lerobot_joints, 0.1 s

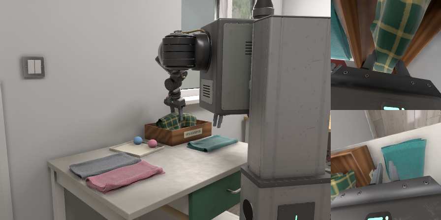R joints 45 -12 -9 63 5 -100 -114, 678 -87 87, 14 10 -99, -82 -55 -17, 18. L joints 91 -2 -133 33 -46 33 87, 753 124 123, 22 -16 -96, 82 56 10, 48. Torso joints 751. Base. Camera -784 442 410, 98 -16 -15, -16 -99 0
{"right_j1.pos": 45.3, "right_j2.pos": -12.3, "right_j3.pos": -8.6, "right_j4.pos": 62.8, "right_j5.pos": 4.9, "right_j6.pos": -100.1, "right_j7.pos": -114.1, "right_grip.pos": 16, "left_j1.pos": 91.5, "left_j2.pos": -2.1, "left_j3.pos": -132.8, "left_j4.pos": 32.7, "left_j5.pos": -45.9, "left_j6.pos": 32.5, "left_j7.pos": 86.5, "left_grip.pos": 44, "t1.pos": 751.2, "forward.pos": 0.0, "left.pos": 0.0, "turn_left.pos": 0.0}

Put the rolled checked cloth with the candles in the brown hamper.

{"right_j1.pos": 45.3, "right_j2.pos": -12.3, "right_j3.pos": -8.6, "right_j4.pos": 62.9, "right_j5.pos": 4.9, "right_j6.pos": -100.2, "right_j7.pos": -114.1, "right_grip.pos": 16, "left_j1.pos": 88.4, "left_j2.pos": -3.7, "left_j3.pos": -134.5, "left_j4.pos": 28.7, "left_j5.pos": -44.1, "left_j6.pos": 33.3, "left_j7.pos": 86.2, "left_grip.pos": 39, "t1.pos": 751.3, "forward.pos": 0.0, "left.pos": 0.0, "turn_left.pos": 0.0}
